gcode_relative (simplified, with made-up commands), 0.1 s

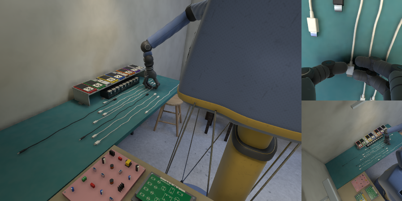R 597 -482 6, -11 -14 -98, 99 -4 -10, 12, tips 0 -20 159, 15 16 160, -15 13 160. Base. Camera -7 686 629, 40 -77 -49, -87 -49 5

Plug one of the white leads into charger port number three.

G91 G1 X0.0 Y0.0 Z0.0 A0.0 B0.0 C0.0 S8.0
M100 (index) 0.0 -1.0 0.2
M100 (middle) 0.0 -1.4 0.0
